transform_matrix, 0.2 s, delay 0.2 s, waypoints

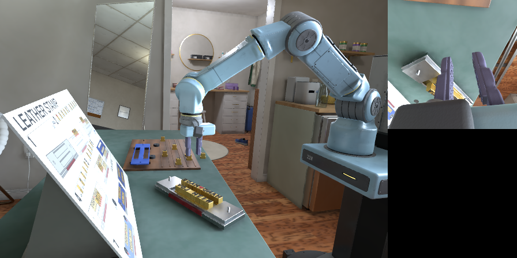R 673 2 81, 0 0 -100, -98 -21 0, 24. Base. Camera 843 709 312, -24 -95 -21, -97 24 4
matrix: 0.214 -0.977 -0.003 0.673 -0.977 -0.214 0.003 0.002 -0.003 0.002 -1.000 0.081; gripper: 0.024
base: 0.000 0.000 0.000

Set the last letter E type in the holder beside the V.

matrix: -0.020 -1.000 -0.006 0.615 -1.000 0.020 -0.002 -0.107 0.002 0.006 -1.000 0.081; gripper: 0.025
